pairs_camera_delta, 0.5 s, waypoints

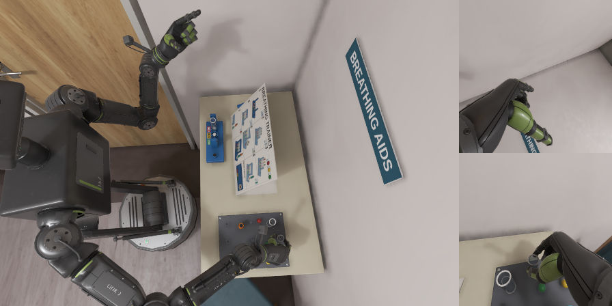R 196 333 906, 26 -13 96, 89 41 -19, 12, tips 15 28 125, 15 66 126, 7 43 74, -10 40 66, -21 39 60. L -118 -353 673, 63 27 -73, -45 89 -6, 72, tips 15 12 123, 15 -106 124, 6 -43 75, -10 -40 66, -21 -39 60. Base. Camera 1862, -3 -36 -93

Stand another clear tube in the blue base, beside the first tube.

R: position x=+0 y=-7 z=-16 grip=-12 thumb thumb_x=+1 thumb_y=+15 thumb_z=-5 index index_x=+2 index_y=-13 index_z=-4 middle middle_x=+0 middle_y=+0 middle_z=-5 ring ring_x=+0 ring_y=+0 ring_z=-5 little little_x=+1 little_y=+1 little_z=-5 | L: position x=+0 y=+0 z=+0 rotation rx=-0.1 ry=+0.0 rz=+0.0 grip=-1 thumb thumb_x=+0 thumb_y=+0 thumb_z=+0 index index_x=+0 index_y=+0 index_z=+0 middle middle_x=+0 middle_y=+0 middle_z=+0 ring ring_x=+0 ring_y=+0 ring_z=+0 little little_x=+1 little_y=+0 little_z=+0 | base forward=+0 left=+0 turn_left=+0.0
